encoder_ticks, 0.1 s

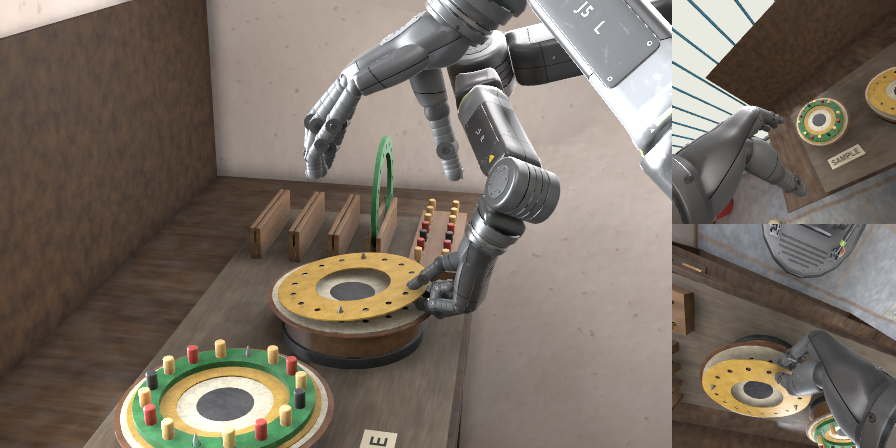R joints 77 7 -110 106 45 -90 -50, 399 -12 101, 86 -30 -40, -36 18 -92, 0, tips 15 40 124, 24 51 126, 6 52 125, -10 42 56, -22 42 51. L joints 71 70 -38 121 75 -95 40, 414 319 394, 0 0 -100, -100 5 0, 96, tips 15 12 123, 21 -106 124, 4 -106 125, -13 -107 122, -28 -104 102. Torso joints 332. Base. Camera 347 998 620, 15 -91 -39, -99 -16 0
2920,2125,797,3259,2556,1020,1475,0,15,40,124,24,51,126,6,52,125,-10,42,56,-22,42,51,2858,2840,1619,3428,2906,963,2506,96,15,12,123,21,-106,124,4,-106,125,-13,-107,122,-28,-104,102,332,0,0,2048

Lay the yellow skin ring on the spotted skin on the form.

2919,2125,798,3258,2559,1022,1473,7,16,28,123,23,49,126,6,51,125,-11,42,57,-22,42,51,2859,2839,1619,3428,2906,963,2506,96,15,12,123,21,-106,124,4,-106,125,-13,-107,122,-28,-104,102,332,0,0,2048
